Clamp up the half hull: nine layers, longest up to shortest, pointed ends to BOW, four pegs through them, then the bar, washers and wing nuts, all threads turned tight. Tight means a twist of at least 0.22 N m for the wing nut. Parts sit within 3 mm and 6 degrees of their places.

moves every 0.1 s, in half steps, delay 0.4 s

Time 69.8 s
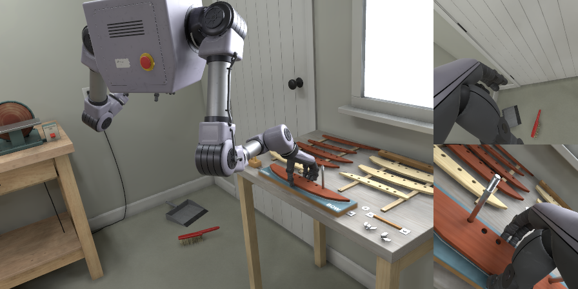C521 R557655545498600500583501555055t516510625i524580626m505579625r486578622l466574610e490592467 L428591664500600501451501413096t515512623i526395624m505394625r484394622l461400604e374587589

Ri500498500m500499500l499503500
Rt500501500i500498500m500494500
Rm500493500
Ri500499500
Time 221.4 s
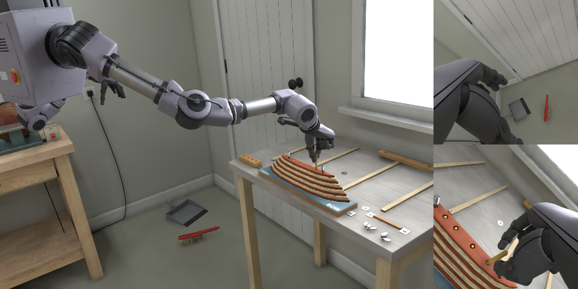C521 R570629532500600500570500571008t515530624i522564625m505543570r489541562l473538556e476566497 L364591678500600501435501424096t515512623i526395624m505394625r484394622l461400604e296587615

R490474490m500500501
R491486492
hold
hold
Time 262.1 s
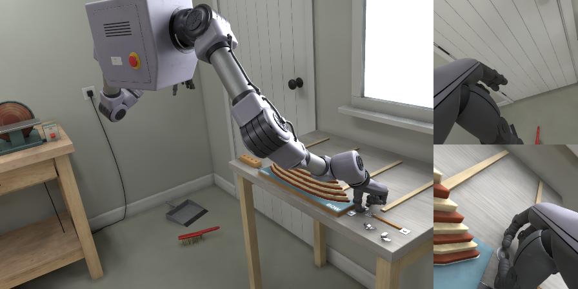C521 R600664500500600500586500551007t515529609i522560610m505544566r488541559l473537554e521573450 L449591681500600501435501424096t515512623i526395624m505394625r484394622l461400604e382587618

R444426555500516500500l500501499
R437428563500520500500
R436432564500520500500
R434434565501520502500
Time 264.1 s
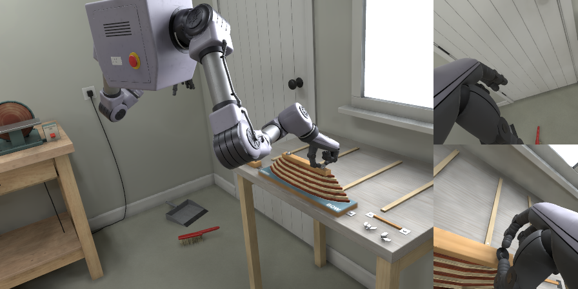C521 R574636525500600499596500526008t515529609i522559610m505545565r488542557l472539552e503579452 L449591681500600501435501424096t515512623i526395624m505394625r484394622l461400604e382587618

hold
Rt501504498i500497498
Rt500501500i500499500
Rt500499500i500501500
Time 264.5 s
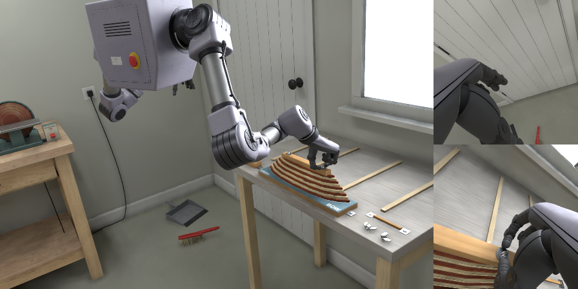C521 R574638525500600499596500526008t515529609i522560610m505545565r488542557l472539552e502580452 L449591681500600501435501424096t515512623i526395624m505394625r484394622l461400604e382587618

hold
Rt500498500i500501500
Rt500498500i500502500
Rt500496500i500504500
Rt500493500i501508500m500499503r500499502l500499502
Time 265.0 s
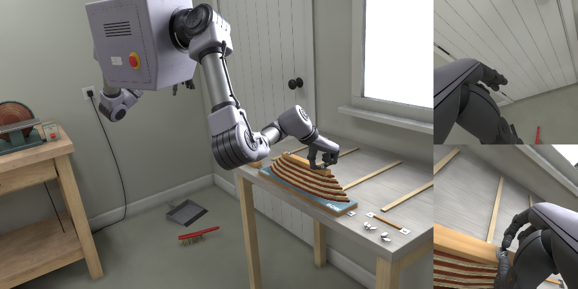C521 R574638525500600499596500526009t515529609i522560610m505545565r488542557l472539552e502580452 L449591681500600501435501424096t515512623i526395624m505394625r484394622l461400604e382587618

Rt500491501i501510500m500499505r500499505l500499504
Rt500490501i501511500m500499507r500499506l500498505
Rt500490504i501511502m500500506r500499505l500499505
Rt500494503r500499504
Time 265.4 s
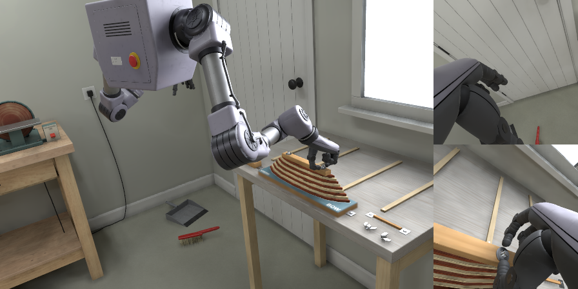C521 R574638525500600499596500526015t515525608i522565610m505544565r488542558l473539552e502580452 L449591681500600501435501424096t515512623i526395624m505394625r484394622l461400604e382587618

Rt500498501m500500502l500500502
Rm500500501l500500501
R502496499l500500501
R504476499
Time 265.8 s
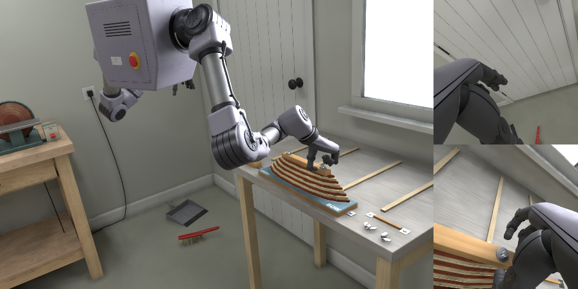C521 R574638525500600499596500526033t515513612i524578612m505544573r489540564l473537558e502580452 L449591681500600501435501424096t515512623i526395624m505394625r484394622l461400604e382587618

R515458503500496500500
R550468514500482500500
R583494524500468500500
R602508529500462500500
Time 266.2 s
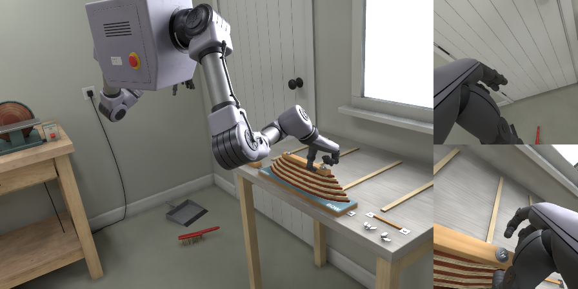C521 R574636525500600499596500526033t515513611i524579612m505544574r489540566l473537559e504579451 L449591681500600501435501424096t515512623i526395624m505394625r484394622l461400604e381587618

R605512529501462502500
R608512529503462500500
R608514529502462499500
R605514529500462497500
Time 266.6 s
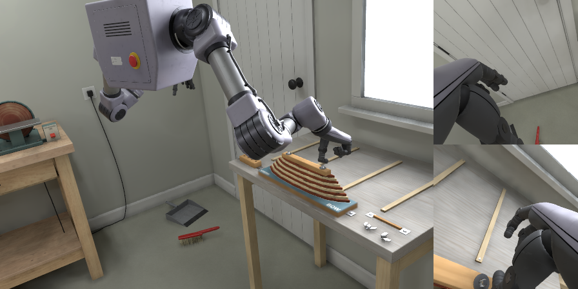C521 R588633529500600499590501544033t515513611i524579612m505544574r489540566l473537559e522572451 L449591681500600501435501424096t515512623i526395624m505394625r484394622l461400604e382587618

R604516528502462499500
R606518528502462499500
R602518529500462500500
R580516526499468498500
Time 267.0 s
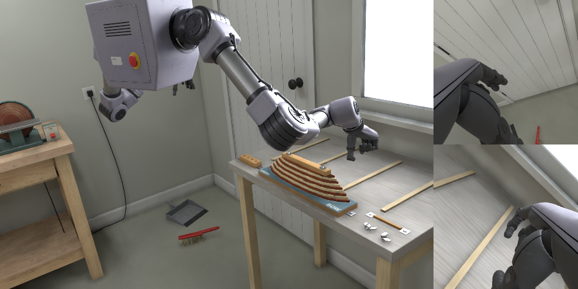C521 R611636535499600499574501567033t515513611i524579612m505544574r489540566l473537559e535575463 L449591681500600501435501424096t515512623i526395624m505394625r484394622l461400604e382587618

R557512521500476497500
R530508509
R510504503499496498500
hold
